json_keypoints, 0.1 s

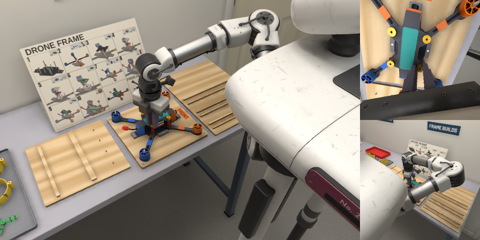R 596 145 73, 0 0 -100, -91 -41 0, 14. Base. Camera -48 486 800, 58 -41 -70, -56 -83 2
{"arm": {"points": [596.9, 145.3, 192.5, 612.0, 152.2, 72.4, 580.8, 138.2, 72.6]}, "base": [0.0, 0.0, 0.000]}

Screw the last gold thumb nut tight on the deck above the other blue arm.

{"arm": {"points": [596.8, 145.5, 192.5, 613.1, 159.8, 72.4, 579.7, 130.7, 72.6]}}
